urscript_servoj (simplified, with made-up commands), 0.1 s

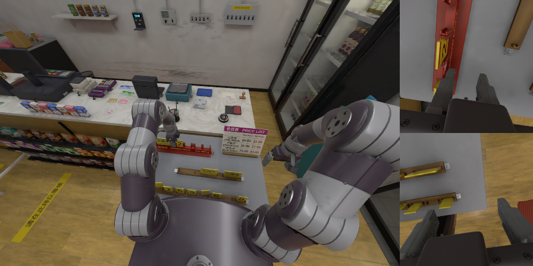R joints 25 10 14 121 0 34 -25, 344 -320 325, 1 0 -100, 0 -100 0, 94. L joints 6 46 22 79 0 32 -97, 513 237 174, 1 0 -100, -100 1 -1, 36. Torso joints 979. Base. Camera 19 8 914, 63 7 -78, 11 -99 0
right: servoj([0.4367, 0.1811, 0.2502, 2.1079, 0.0069, 0.5940, -0.4432])
right: rq_move(0)
left: servoj([0.1094, 0.7974, 0.3829, 1.3828, 0.0041, 0.5658, -1.6893])
left: rq_move(158)
set_torso([0.979])
set_base([0.000, 0.000, 0.0000])

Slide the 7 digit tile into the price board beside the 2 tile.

right: servoj([0.4362, 0.1822, 0.2501, 2.1067, 0.0069, 0.5936, -0.4427])
left: servoj([0.1536, 0.6651, 0.4844, 1.5676, 0.0046, 0.4126, -1.7042])
set_base([0.000, 0.000, -0.0001])
